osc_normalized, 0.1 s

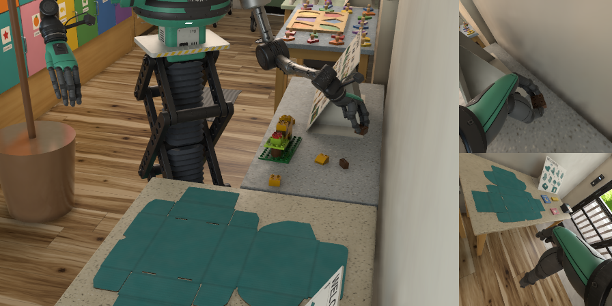R 331 -460 266, 0 0 -100, 100 0 0, 96, tips 15 -12 123, 21 106 124, 4 106 125, -13 107 122, -28 104 102. L 469 409 69, 37 19 -91, 48 -88 2, 26, tips 15 -26 124, 24 -66 126, 7 -67 125, -10 -40 63, -21 -39 57. Base. Camera 1891 -763 843, -81 40 -44, 44 90 2

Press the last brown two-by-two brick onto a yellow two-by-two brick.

[0.000, 0.000, 0.000, 0.000, 0.000, 0.000, -1.00, 0.000, 0.000, 0.000, 0.000, 0.000, 0.000, 0.000, 0.000, 0.000, 0.000, 0.000, 0.000, 0.000, 0.000, 0.000, -0.047, -0.121, 0.076, 0.000, -0.001, -0.151, 0.77, 0.000, 0.000, 0.000, 0.001, 0.006, -0.006, 0.000, 0.000, 0.000, 0.000, 0.000, 0.000, 0.000, 0.000, 0.000, 0.000, 0.000, 0.000]
